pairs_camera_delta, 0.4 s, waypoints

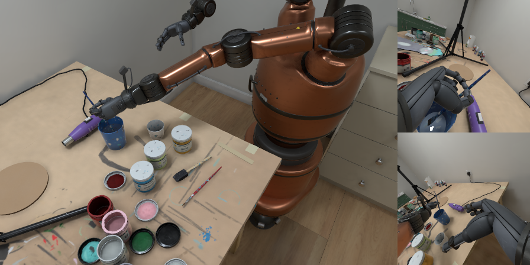R -106 -330 1035, -13 92 -37, -96 -2 27, 81, tips 13 -10 103, 18 89 104, 3 90 105, -11 90 102. L -351 -81 923, -85 -2 53, 38 -72 58, 0, tips 15 -29 90, 17 -41 91, 6 -38 52, -9 -36 47. Camera 784, 0 -68 -74

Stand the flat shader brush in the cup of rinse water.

R: position x=+0 y=+21 z=+23 | L: position x=+1 y=+21 z=+23 rotation rx=+0.0 ry=+0.0 rz=+0.0 thumb thumb_x=+0 thumb_y=-4 thumb_z=-2 index index_x=+0 index_y=+4 index_z=-3 middle middle_x=+0 middle_y=+0 middle_z=+0 ring ring_x=+0 ring_y=+0 ring_z=+1
